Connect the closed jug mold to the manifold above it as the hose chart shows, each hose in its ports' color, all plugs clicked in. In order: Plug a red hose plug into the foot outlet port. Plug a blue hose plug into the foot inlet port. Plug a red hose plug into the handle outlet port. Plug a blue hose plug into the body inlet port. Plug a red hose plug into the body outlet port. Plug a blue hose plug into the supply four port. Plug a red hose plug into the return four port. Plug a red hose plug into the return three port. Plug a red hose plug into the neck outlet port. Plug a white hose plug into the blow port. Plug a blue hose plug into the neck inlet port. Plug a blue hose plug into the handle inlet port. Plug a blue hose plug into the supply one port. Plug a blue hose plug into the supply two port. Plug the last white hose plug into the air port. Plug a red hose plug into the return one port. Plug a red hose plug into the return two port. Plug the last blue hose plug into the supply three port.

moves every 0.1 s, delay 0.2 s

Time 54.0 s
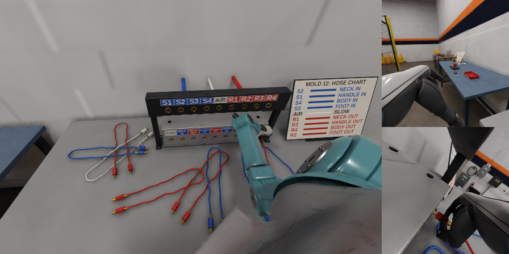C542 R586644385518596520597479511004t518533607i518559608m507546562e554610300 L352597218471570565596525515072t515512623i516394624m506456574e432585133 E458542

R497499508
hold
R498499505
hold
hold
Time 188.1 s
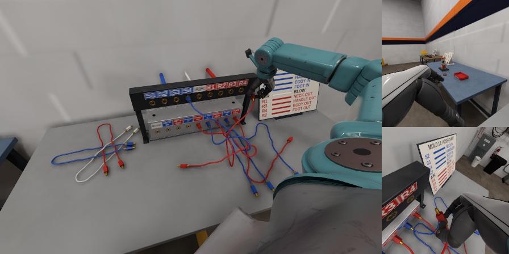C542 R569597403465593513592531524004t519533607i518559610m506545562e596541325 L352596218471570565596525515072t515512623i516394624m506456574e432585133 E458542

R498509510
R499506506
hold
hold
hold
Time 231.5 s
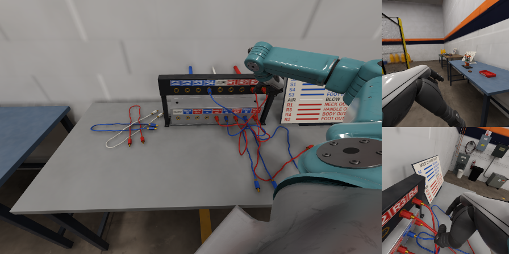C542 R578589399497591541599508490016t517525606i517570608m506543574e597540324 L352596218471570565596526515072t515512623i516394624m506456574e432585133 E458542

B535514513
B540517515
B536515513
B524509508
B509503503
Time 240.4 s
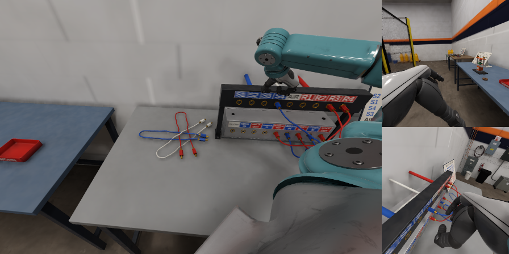C542 R576576379497591541599508490016t517525606i517569608m506543574e605531314 L352596218471570565596526515072t515512623i516394624m506456574e432585133 E458542

B555522502
B555522502
B552521501
B545518501
B535514501
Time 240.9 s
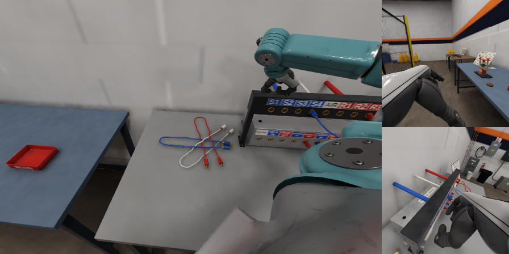C542 R576576379497591540599508490016t517525606i517569608m506543574e605531313 L352597217471570565596525515072t515512623i516394624m506456574e433585132 E458542

B523509501
B511504501
hold
hold
hold
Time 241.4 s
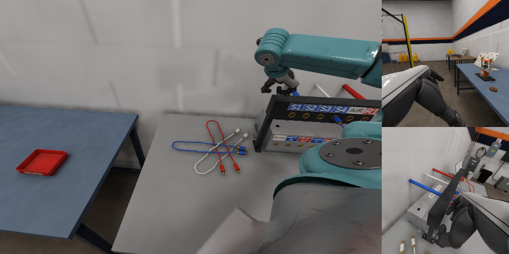C542 R576576379497591540599508490016t517525606i517569608m506543574e605531313 L352597218471570565596525515072t515512623i516394624m506456574e432585133 E458542

hold
hold
hold
hold
R499501500498499500500i500499499
R498503499496497500500t501504499i501496498m500500499
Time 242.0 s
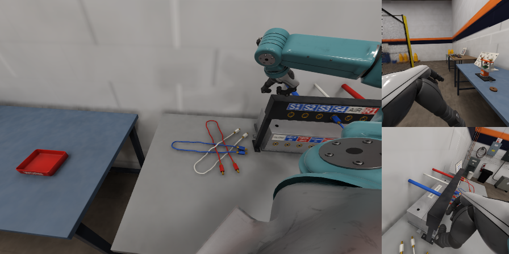C542 R576576379497591540599508490016t517525606i517569608m506543574e605531313 L352596218471570565596525515072t515512623i516394624m506456574e432585133 E458542

R497507498494494500500t500501500i500498500m500500501
R496510498491491500500t501505499i501496499m500500499
R494512497488489501500t500499501i500501501m500500501
R492513497486488501500
R492514496486487501500
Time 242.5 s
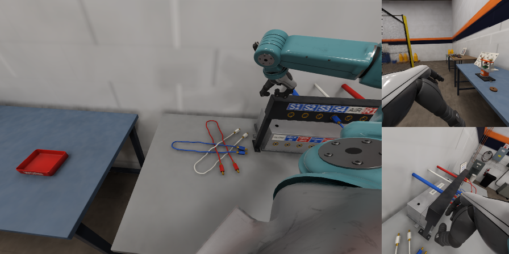C542 R574581377492596527600508501011t517528606i518566607m506543574e604531314 L352596218471570565596525515072t515512623i516394624m506456574e432585133 E458542

R492514496486487502500t500499500
R492513496486487502500
R492512496486486502500
R492512495487486503500
R492512495487487503500
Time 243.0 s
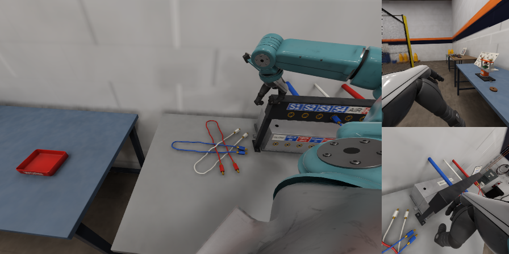C542 R569588374486599498596514523014t517526606i517568608m506543575e602534317 L352596218471570565596525515072t515512623i516394624m506456574e432585133 E458542

R492512495487486503500
R491513496487485504500
R492512497488485505500
R492511496488486505500
R492510494488486505500
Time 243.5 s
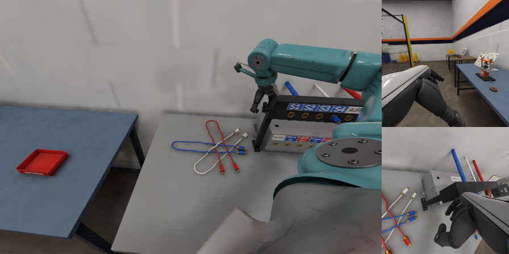C542 R565594370483594471586528542014t517526606i517568608m506543575e601536319 L352596217471570565596525515072t515512623i516394624m506456574e432585132 E458542

R492509494489485505500
R492509495489485506500
R492509494489485507500
R493509494490485507500
R493509495490485507500
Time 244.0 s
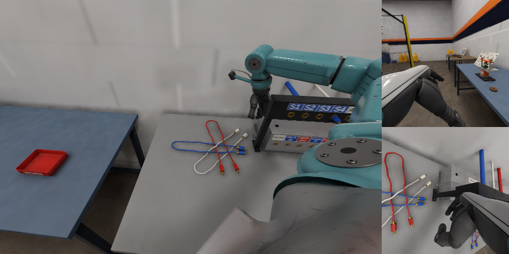C542 R561599366485584447569547555014t517526606i517568608m506543575e598539322 L352596218471570565596525515072t515512623i516394624m506456574e432585133 E458542

R493508495490486507500
R493508495491486508500
R493508495492485509500
R493508495492485509500
R493507495492485509500
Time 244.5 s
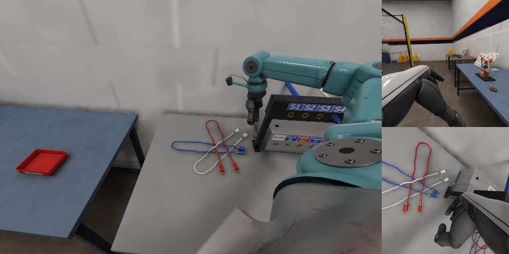C542 R557603363491571431544566561014t517526606i517568608m506543575e596541325 L352596218471570565596525515072t515512623i516394624m506456574e432585133 E458542

R493507496493485509500
R493507496493485510500
R494507496493485510500
R494507496494486510500
R494507496494486511500
